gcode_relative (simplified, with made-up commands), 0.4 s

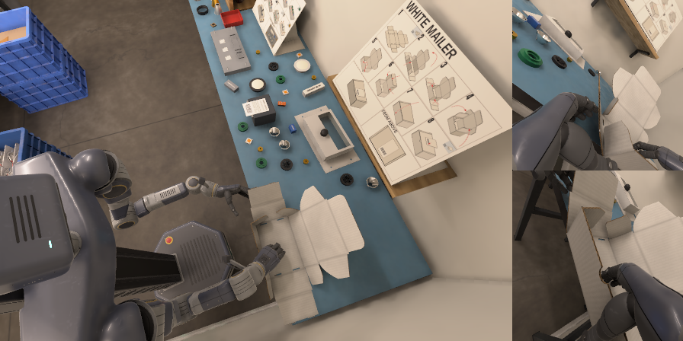R 431 -188 817, 7 -17 -98, 85 53 -3, 96, tips 15 -12 123, 21 103 125, 4 107 125, -13 107 122, -28 104 102. L 436 37 858, 26 -96 -7, -96 -27 5, 83, tips 15 2 125, 21 -96 126, 4 -96 125, -12 -97 122, -28 -97 106. Base. Camera 399 -208 1824, 13 36 -93, 92 -40 -2

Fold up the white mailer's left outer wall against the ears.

T1 G91 G1 X0.3 Y0.2 Z-0.1 A0.0 B0.0 C0.0 S86.4
T2 G91 G1 X27.1 Y-11.7 Z-0.1 A6.0 B-3.3 C-13.4 S83.3
T2 M100 (index) 0.3 0.1 -1.0
